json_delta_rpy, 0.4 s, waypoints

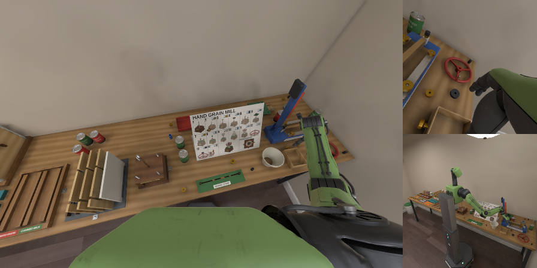R 457 -567 154, -6 0 -100, -1 -100 0, 96, tips 15 -12 123, 23 106 124, 6 106 125, -10 40 66. Base. Head 0 58. Camera 119 0 804, 53 0 -85, 0 -100 0

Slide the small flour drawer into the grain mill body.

{"arm": {"position": {"x": -1.6, "y": 0.2, "z": -76.7}, "rotation": {"roll": 0.0, "pitch": 0.0, "yaw": 0.7}, "thumb": {"thumb_x": -0.1, "thumb_y": 0.3, "thumb_z": 0.1}, "index": {"index_x": -0.1, "index_y": 0.1, "index_z": 0.0}, "middle": {"middle_x": -0.2, "middle_y": 0.0, "middle_z": 0.0}, "ring": {"ring_x": 0.1, "ring_y": -0.2, "ring_z": 0.5}}}
